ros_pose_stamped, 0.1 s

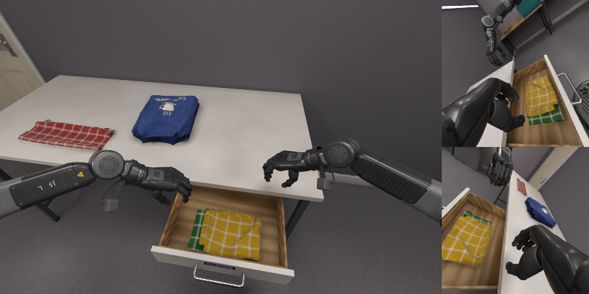R 454 -206 942, 6 9 -99, 50 86 11, 37, tips 15 21 124, 21 73 125, 4 73 125, -12 74 122, -28 75 109. L 400 113 944, 2 -17 -98, -10 98 -17, 37, tips 14 -21 125, 21 -73 125, 4 -73 126, -13 -73 121, -28 -76 109. Base. Head -3 45. Camera 73 -5 1486, 71 -4 -70, -5 -100 0
right_pose: {position: {x: 0.4535, y: -0.2060, z: 0.9423}, orientation: {x: 0.258, y: 0.965, z: 0.052, w: 0.015}}
right_gripper: {position: 0.0371}
right_thumb: {thumb_x: 0.0146, thumb_y: 0.0209, thumb_z: 0.1242}
right_index: {index_x: 0.0208, index_y: 0.0731, index_z: 0.1255}
right_middle: {middle_x: 0.0042, middle_y: 0.0729, middle_z: 0.1251}
right_ring: {ring_x: -0.0124, ring_y: 0.0737, ring_z: 0.1215}
right_little: {little_x: -0.0276, little_y: 0.0753, little_z: 0.1092}
left_pose: {position: {x: 0.3997, y: 0.1132, z: 0.9437}, orientation: {x: -0.053, y: 0.995, z: -0.086, w: 0.007}}
left_gripper: {position: 0.0370}
left_thumb: {thumb_x: 0.0145, thumb_y: -0.0211, thumb_z: 0.1246}
left_index: {index_x: 0.0213, index_y: -0.0729, index_z: 0.1254}
left_middle: {middle_x: 0.0040, middle_y: -0.0733, middle_z: 0.1257}
left_ring: {ring_x: -0.0126, ring_y: -0.0735, ring_z: 0.1214}
left_little: {little_x: -0.0280, little_y: -0.0755, little_z: 0.1092}
base: {forward: 0.0000, left: 0.0000, turn_left: 0.000}
head: {pan: -0.051, tilt: 0.780}

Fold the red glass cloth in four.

right_pose: {position: {x: 0.4530, y: -0.2069, z: 0.9421}, orientation: {x: 0.258, y: 0.965, z: 0.051, w: 0.016}}
right_gripper: {position: 0.0374}
right_thumb: {thumb_x: 0.0148, thumb_y: 0.0208, thumb_z: 0.1242}
right_index: {index_x: 0.0208, index_y: 0.0725, index_z: 0.1254}
right_middle: {middle_x: 0.0042, middle_y: 0.0723, middle_z: 0.1250}
right_ring: {ring_x: -0.0123, ring_y: 0.0731, ring_z: 0.1215}
right_little: {little_x: -0.0276, little_y: 0.0749, little_z: 0.1092}
left_pose: {position: {x: 0.3992, y: 0.1122, z: 0.9439}, orientation: {x: -0.053, y: 0.995, z: -0.086, w: 0.007}}
left_gripper: {position: 0.0367}
left_thumb: {thumb_x: 0.0146, thumb_y: -0.0209, thumb_z: 0.1246}
left_index: {index_x: 0.0212, index_y: -0.0729, index_z: 0.1254}
left_middle: {middle_x: 0.0041, middle_y: -0.0725, middle_z: 0.1257}
left_ring: {ring_x: -0.0126, ring_y: -0.0730, ring_z: 0.1213}
left_little: {little_x: -0.0280, little_y: -0.0749, little_z: 0.1092}
base: {forward: 0.0008, left: 0.0027, turn_left: 0.000}
